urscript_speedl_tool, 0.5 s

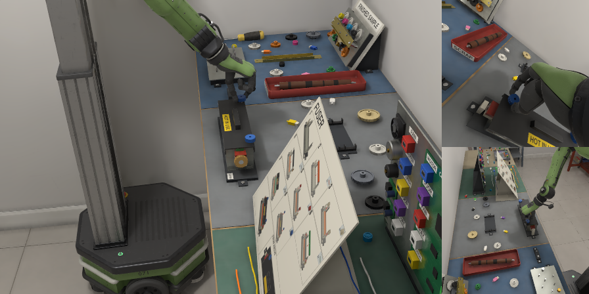R 16 743 1449, 0 100 0, 100 0 8, 8, tips 6 28 125, 23 58 125, 7 44 70, -10 42 61. Base. Camera 843, -3 53 85, 100 6 0

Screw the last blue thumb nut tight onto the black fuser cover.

speedl(in_tool([0.000, 0.000, 0.000, 0.00, 0.00, 0.00]), a=5)
rq_move(232)
set_thumb([0.000, -0.028, 0.004])
set_index([-0.010, 0.031, 0.008])
set_middle([0.000, 0.000, 0.000])
set_ring([0.000, 0.000, 0.003])
set_base([0.000, 0.000, 0.000])
